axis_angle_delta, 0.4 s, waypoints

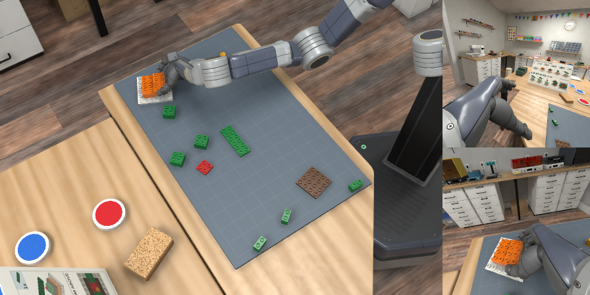R 501 -628 40, 49 -46 -74, -70 -72 -1, 38, tips 15 11 125, 16 83 126, 6 46 63, -10 42 56, -22 42 51. L 427 104 286, 51 -57 -64, -85 -42 -30, 96, tips 15 12 123, 21 -106 124, 4 -106 125, -13 -107 122, -28 -104 102. Base. Camera 1055 90 1125, -39 -35 -85, -63 78 -4

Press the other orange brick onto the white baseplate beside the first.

right position: 0.0 0.0 -0.4; rotation: -0.17 0.79 0.59 0.1; gripper: 2.2; thumb: 0.3 3.1 -0.6; index: 0.3 -3.1 -0.6; middle: 0.0 -0.1 0.1; ring: 0.0 -0.1 0.1; little: 0.1 -0.1 0.1
left position: 0.0 0.1 0.0; rotation: -0.63 -0.77 -0.05 0.1
base: 0.0 0.0 0.0
